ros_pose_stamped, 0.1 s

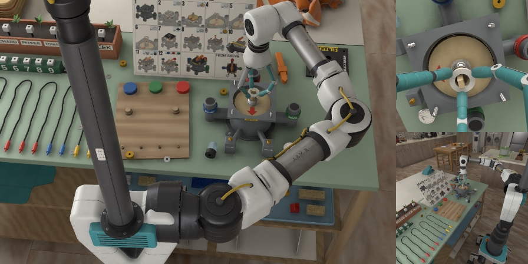R 580 -309 148, 0 0 -100, 68 -74 0, 30, tips 0 -21 199, 19 10 199, -18 11 199. Base. Camera -456 -204 1411, 57 4 -82, 4 -100 -2
pose: {position: {x: 0.5802, y: -0.3090, z: 0.1484}, orientation: {x: 0.932, y: 0.363, z: 0.000, w: 0.001}}
gripper: {position: 0.0296}
thumb: {thumb_x: 0.0000, thumb_y: -0.0211, thumb_z: 0.1988}
index: {index_x: 0.0188, index_y: 0.0105, index_z: 0.1988}
middle: {middle_x: -0.0179, middle_y: 0.0108, middle_z: 0.1987}
base: {forward: 0.0000, left: 0.0000, turn_left: 0.000}

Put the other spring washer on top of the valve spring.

pose: {position: {x: 0.5800, y: -0.3097, z: 0.1450}, orientation: {x: 0.932, y: 0.363, z: 0.000, w: 0.000}}
gripper: {position: 0.0149}
thumb: {thumb_x: 0.0000, thumb_y: -0.0137, thumb_z: 0.1970}
index: {index_x: 0.0084, index_y: 0.0039, index_z: 0.1951}
middle: {middle_x: -0.0084, middle_y: 0.0061, middle_z: 0.1957}
base: {forward: 0.0001, left: -0.0001, turn_left: 0.000}
